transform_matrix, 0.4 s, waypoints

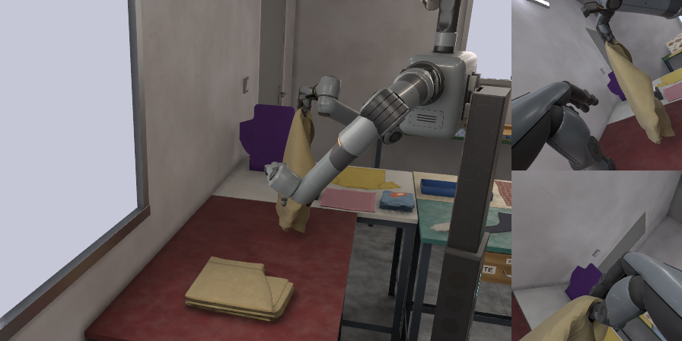R 547 -49 512, 38 -34 -86, 65 -57 50, 1, tips 13 35 124, 24 50 125, 6 55 126, -13 48 121. L 431 329 338, 28 -53 -80, -54 61 -59, 96, tips 17 13 122, 29 -106 123, 6 -107 125, -18 -107 121. Base. Camera -267 1720 911, 47 -82 -32, -86 -50 3
right matrix: 0.664 0.646 0.377 0.547 0.747 -0.573 -0.336 -0.049 -0.001 0.505 -0.863 0.512; gripper: 0.001; thumb: 0.013 0.035 0.124; index: 0.024 0.050 0.125; middle: 0.006 0.055 0.126; ring: -0.013 0.048 0.121
left matrix: -0.795 -0.536 0.283 0.431 -0.596 0.606 -0.528 0.329 0.111 -0.588 -0.801 0.338; gripper: 0.096; thumb: 0.017 0.013 0.122; index: 0.029 -0.106 0.123; middle: 0.006 -0.107 0.125; ring: -0.018 -0.107 0.121
base: 0.000 0.000 0.000

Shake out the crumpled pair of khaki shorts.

right matrix: 0.645 0.662 0.382 0.567 0.764 -0.561 -0.318 -0.043 0.004 0.497 -0.868 0.512; gripper: 0.000; thumb: 0.021 0.069 0.109; index: 0.022 0.030 0.115; middle: 0.006 0.041 0.119; ring: -0.013 0.047 0.121
left matrix: -0.699 -0.560 0.445 0.413 -0.710 0.468 -0.526 0.261 0.086 -0.684 -0.725 0.318
base: 0.000 0.000 0.001
